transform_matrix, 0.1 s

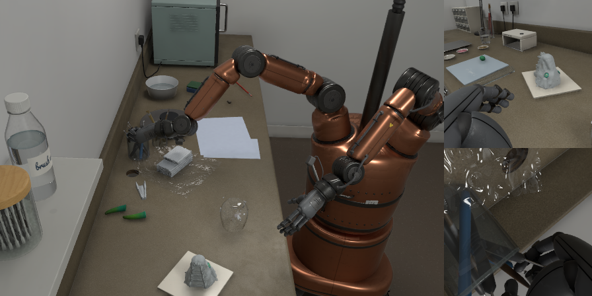R 265 -819 114, -56 -81 -19, 82 -51 -24, 5, tips 14 27 90, 15 52 92, 6 37 62, -8 34 55. L 549 -236 117, -7 -70 -71, -100 9 1, 81, tips 12 19 99, 18 -97 100, 3 -98 101, -11 -98 98. Camera 1496 -216 957, -81 -18 -56, -25 97 4
right matrix: -0.099 0.824 -0.558 0.265 0.292 -0.512 -0.808 -0.819 -0.951 -0.243 -0.190 0.114; gripper: 0.005; thumb: 0.014 0.027 0.090; index: 0.015 0.052 0.092; middle: 0.006 0.037 0.062; ring: -0.008 0.034 0.055
left matrix: -0.060 -0.996 -0.067 0.549 -0.711 0.089 -0.698 -0.236 0.701 0.006 -0.713 0.117; gripper: 0.081; thumb: 0.012 0.019 0.099; index: 0.018 -0.097 0.100; middle: 0.003 -0.098 0.101; ring: -0.011 -0.098 0.098

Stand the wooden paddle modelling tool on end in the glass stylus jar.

right matrix: -0.099 0.824 -0.558 0.265 0.292 -0.513 -0.808 -0.819 -0.951 -0.243 -0.190 0.114
left matrix: -0.060 -0.996 -0.066 0.549 -0.711 0.089 -0.698 -0.236 0.701 0.005 -0.713 0.117; gripper: 0.080; thumb: 0.012 0.020 0.099; middle: 0.003 -0.098 0.100; ring: -0.011 -0.098 0.097
